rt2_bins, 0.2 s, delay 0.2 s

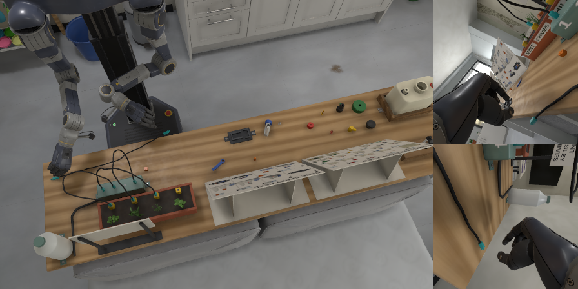R 462 -322 884, 7 -77 -63, 100 9 0, 7, tips 15 32 124, 16 63 126, 7 44 74, -10 40 66, -21 39 60. L 356 117 903, 22 65 -73, -79 -32 -52, 7, tips 15 -31 124, 15 -62 126, 7 -44 74, -10 -40 66, -22 -39 60. Base. Camera 1092 216 2206, -40 11 -91, 24 97 1

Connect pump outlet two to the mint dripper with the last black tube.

0 128 128 128 128 128 128 237 128 128 128 128 128 128 128 128 128 128 128 128 128 128 128 124 131 117 134 131 128 237 128 128 128 128 128 128 128 128 128 128 128 128 128 128 128 128 128 128
